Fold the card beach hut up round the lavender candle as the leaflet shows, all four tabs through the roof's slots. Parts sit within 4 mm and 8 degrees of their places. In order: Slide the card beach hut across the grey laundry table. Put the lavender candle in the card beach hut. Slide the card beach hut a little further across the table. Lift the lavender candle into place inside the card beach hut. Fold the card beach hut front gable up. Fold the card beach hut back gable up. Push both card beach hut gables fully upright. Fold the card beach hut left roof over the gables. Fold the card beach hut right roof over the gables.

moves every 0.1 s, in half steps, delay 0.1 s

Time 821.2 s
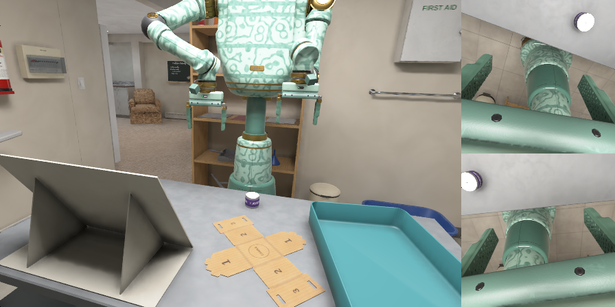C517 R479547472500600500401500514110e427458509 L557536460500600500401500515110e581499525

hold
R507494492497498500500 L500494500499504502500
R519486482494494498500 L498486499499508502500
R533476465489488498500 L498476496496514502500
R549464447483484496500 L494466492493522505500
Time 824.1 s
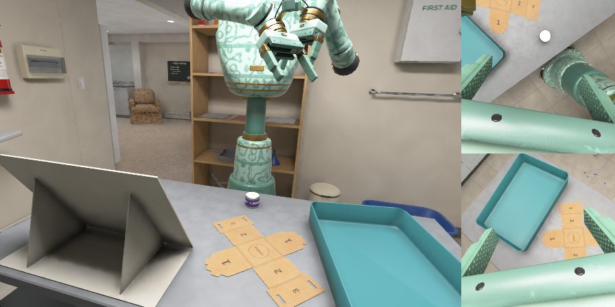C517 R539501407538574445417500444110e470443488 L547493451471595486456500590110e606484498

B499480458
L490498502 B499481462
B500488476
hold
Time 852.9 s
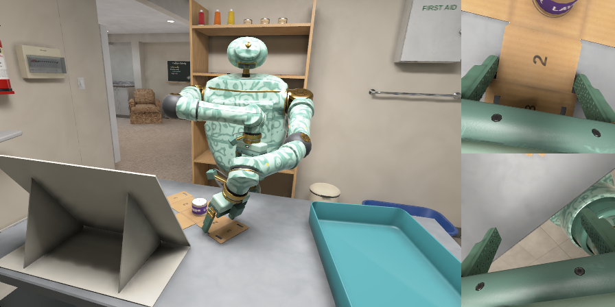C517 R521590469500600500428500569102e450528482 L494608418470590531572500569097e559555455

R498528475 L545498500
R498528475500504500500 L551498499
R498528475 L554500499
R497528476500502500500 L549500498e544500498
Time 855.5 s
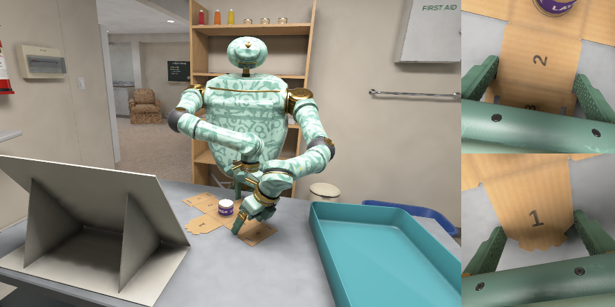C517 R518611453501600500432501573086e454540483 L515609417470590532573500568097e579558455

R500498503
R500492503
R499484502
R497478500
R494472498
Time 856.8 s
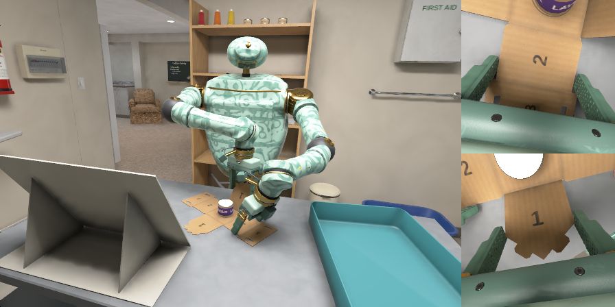C517 R512596447501600500431501572086e449530482 L515609417470590532573500568097e579558455

R473492474
R474498475
R477502478
R480504483
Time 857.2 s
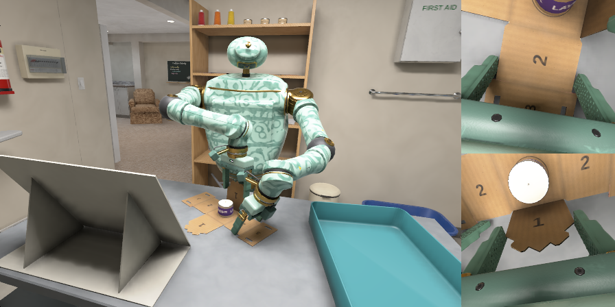C517 R506594442501600500431501572086e447528482 L515609417470590532573500568097e579558455

R486504488
R491504492
hold
hold
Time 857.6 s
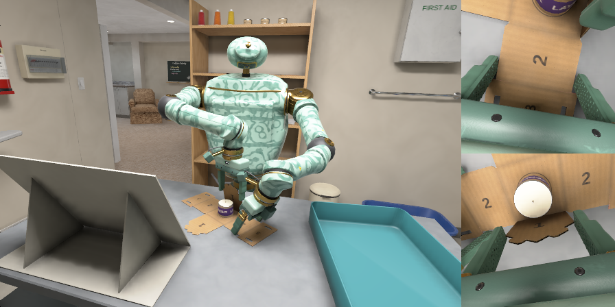C517 R503595439502600500431501573086e446528482 L515609417470590532573500568097e579558455

hold
R502502501500500500516
hold
hold
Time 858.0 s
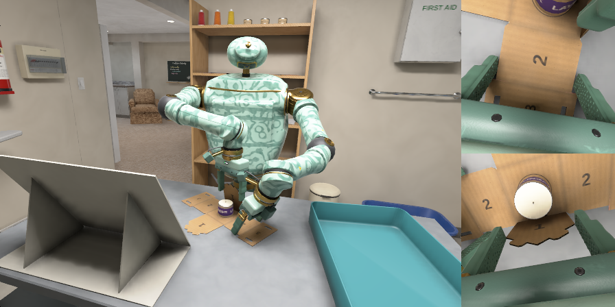C517 R503595439501600500431501573101e446528482 L515609417470590532573500568097e579558455

hold
R495502496
R485506487
R471514472e496516502
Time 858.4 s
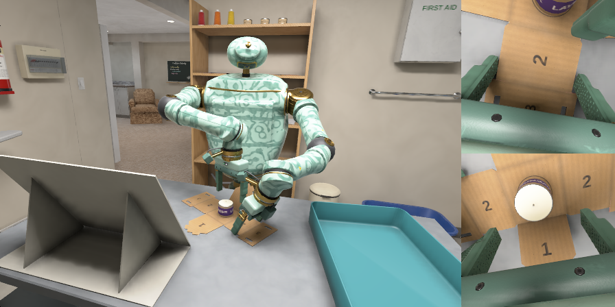C517 R502596438501600500431501573102e446529482 L515609417470590532573500568097e579558455

R456524456
R446530446
R442532442500498500500
R443530443
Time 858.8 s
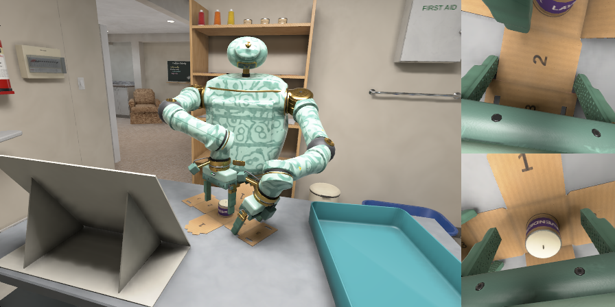C517 R492601428501600501431501572102e446532483 L515609417470590532573500568097e579558455

R445532444
R456530454
R471526469
R485518484
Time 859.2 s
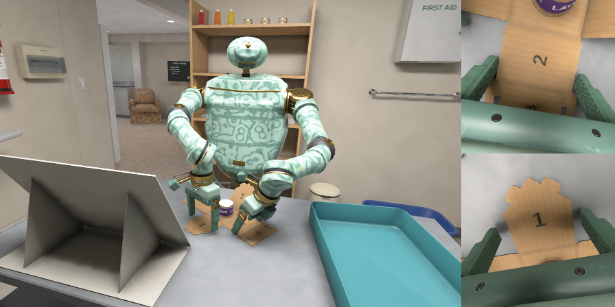C517 R480609417502600501431500572102e453537482 L515609417470590532573500568097e579558455

R495512493
hold
R500502500
R500500500
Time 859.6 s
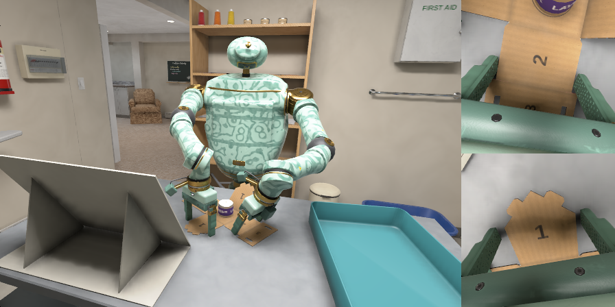C517 R479611416501600500431501572102e457539482 L515609417470590532573500568097e579558455

hold
hold
R500500500500500500482
hold
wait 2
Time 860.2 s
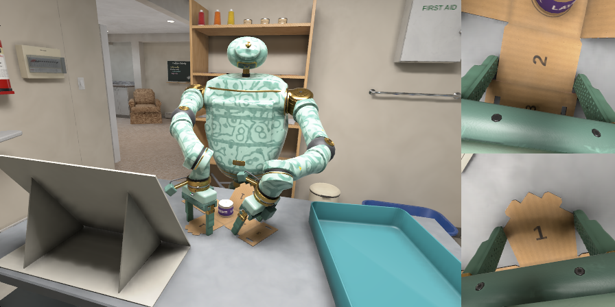C517 R479611415501600500431500572086e457539482 L515609417470590532573500568097e579558455

R503496503
R500492506
R500486506498500499500
R500480506
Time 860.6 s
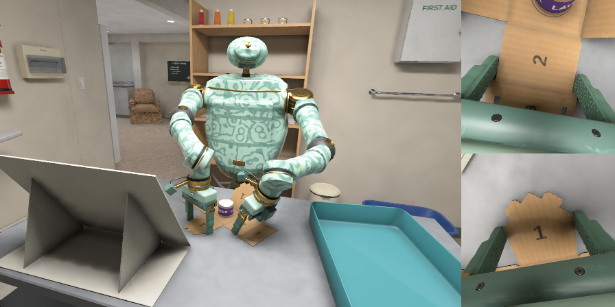C517 R479610416501600500431500572086e456539482 L515609417470590532574500568097e579558455

R505472507500500500500
R508466509
R512466513501500498497
R517466517
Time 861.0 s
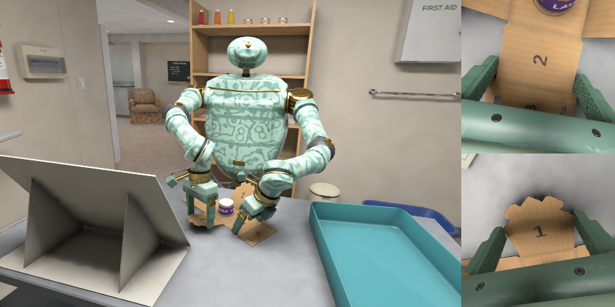C517 R480605417500600499431501572087e451535482 L515609417470590533574500567097e579558455

R520468520
R521472521
R523478525
R526482528 L499502502
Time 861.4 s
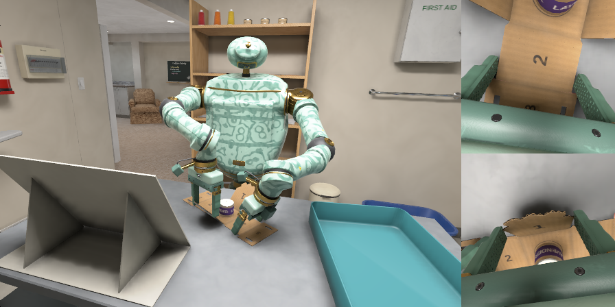C517 R484598421501600499431501572087e447530482 L516609417470590532574500567097e579558455

R526486528502500501500
R527492526
R526498525
R523500525
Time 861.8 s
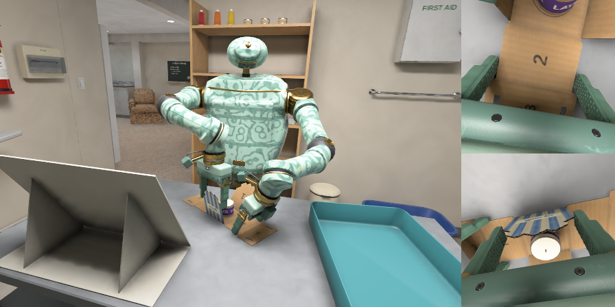C517 R490595426500600499431501572087e445528482 L516609417470590532574500567097e579558455

R519504521
R514504515
R508504509
hold
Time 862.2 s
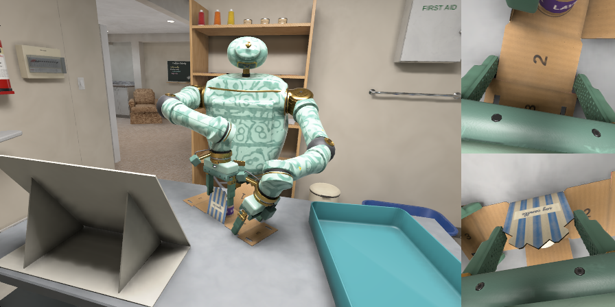C517 R494595430501600499431501573086e445528482 L515609417470590532574500568097e579558455

hold
hold
R499502502500500500524
hold
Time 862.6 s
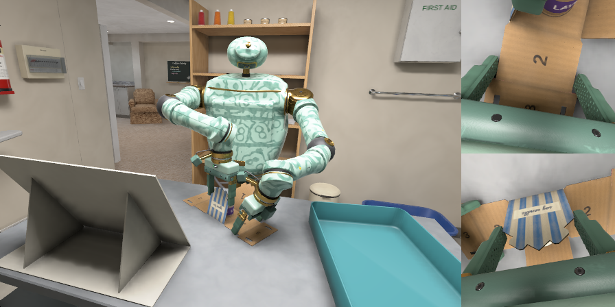C517 R494595431501600499431501572086e445528482 L515609417470590532574500568097e579558455

hold
hold
R499498502500496500500
R495498503497490500500e490504502
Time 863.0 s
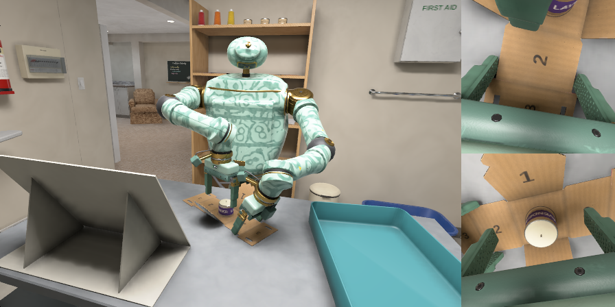C517 R494596431501600500431501572110e445528483 L515609417470590532574500568097e579558455

R490498505495482503500
R488498508490474505500
R487498509488468505500
R482498511489468504500
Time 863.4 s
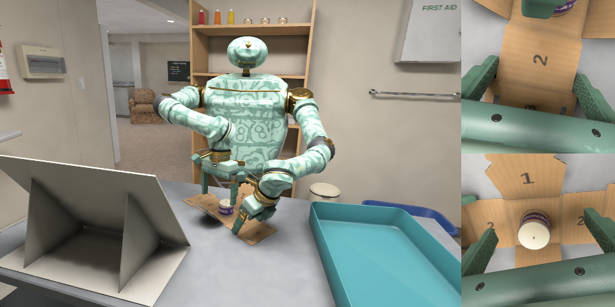C517 R492595432499600494420503560110e441528483 L515609417470590532574500568097e579558455

R482498511489468504500
R484498510488466505500
R484498510489466506500
R485498511489466506500
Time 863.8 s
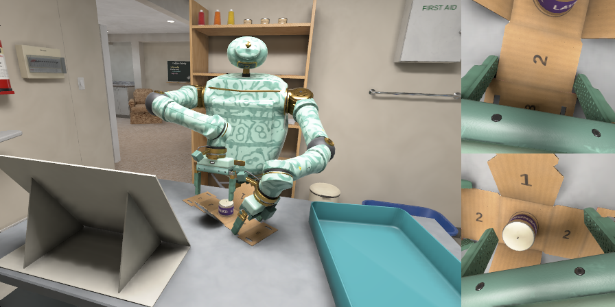C517 R488595435498599484407504537110e434526485 L515609417470590532574500568097e579558455

R487498509488466505500
R485498511488466505500
R485498511489466506500e470498514
R485496511490468505500
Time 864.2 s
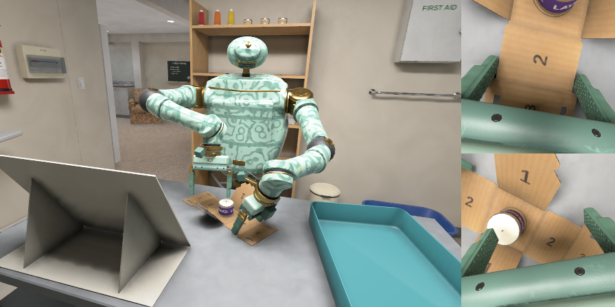C517 R485595437499597474401502510110e427524488 L515609417470590532574500568097e579558455

R485498511489468504500
R485498511488466505500
R487498509488466505500
R486500507488466505500
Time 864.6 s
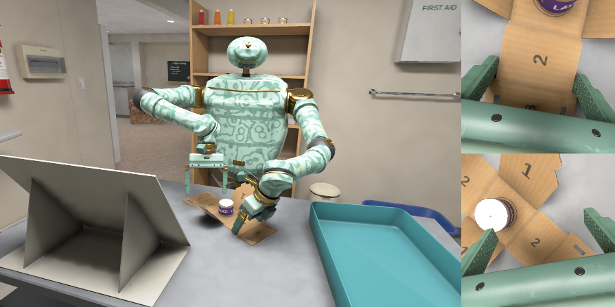C517 R482594439504594466401498484110e420523492 L515609417470590532573500568097e579558455

R488506505489466506500
R489510501489466506500
R488512495489468504500
R488512495489466504500
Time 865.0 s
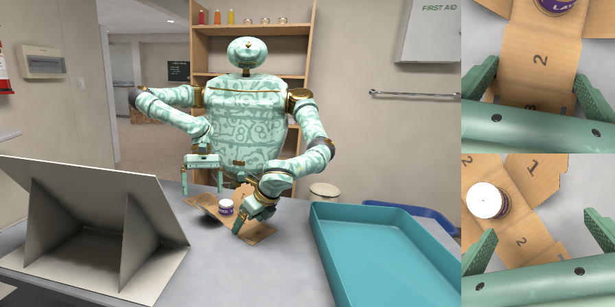C517 R479596440510591459409491459110e415523495 L515609417470590532573500568097e579558455

R490512496488466505500
R487512497488468505500e484490512
R487514497488466505500e489480509
R488512495488466505500e489480509
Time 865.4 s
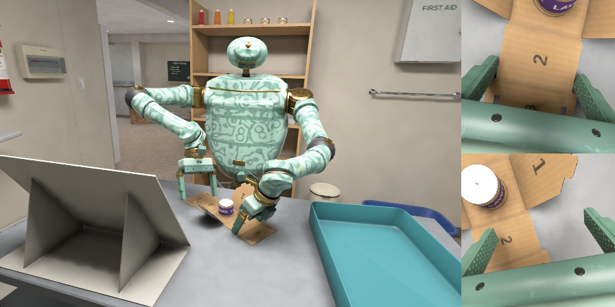C517 R477599439518587454423483438110e410523498 L515609417470590532573500568097e579558455

R490512496489468504500e489490509
R491512495490470505500e491494508
R498510490490476505500e500492500
R509510487493484502500e515492489
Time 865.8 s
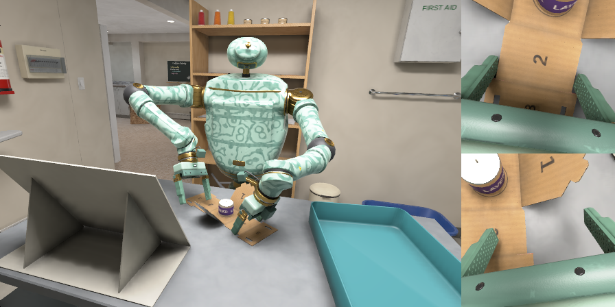C517 R475601437526584452441475423110e408520500 L515609417470590532573500568097e579558455

R519508487497492500500
R524504494
R530502508
R536502526
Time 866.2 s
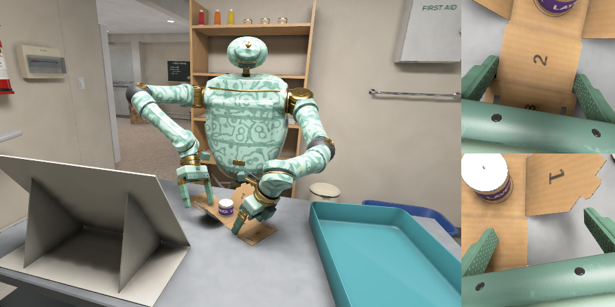C517 R479603436529583452445473421110e412520498 L515609417470590532573500568097e579558455

R540502537
R540502540
R541504535500502500500
R535504527500508500500
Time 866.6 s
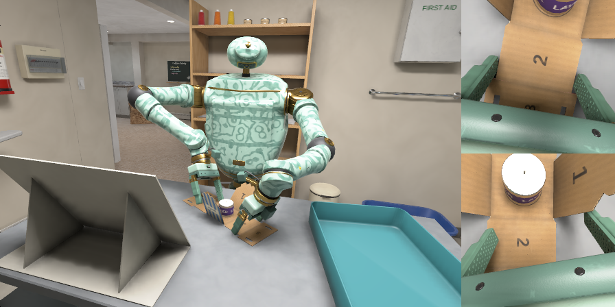C517 R487603443528583451445472421110e414522496 L515609417470590532574500568097e579558455

R525504517501516498500
R517504504503524497500
R514506493501524493500
R510510485502516486500
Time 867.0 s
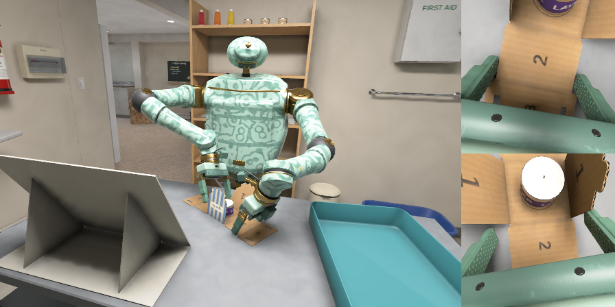C517 R493604446522583449434474430110e419525493 L515609417470590532574500568097e579558455

R509514481504506480500
R508514478504500474500
R508514475502498473500
R507516474502498473500
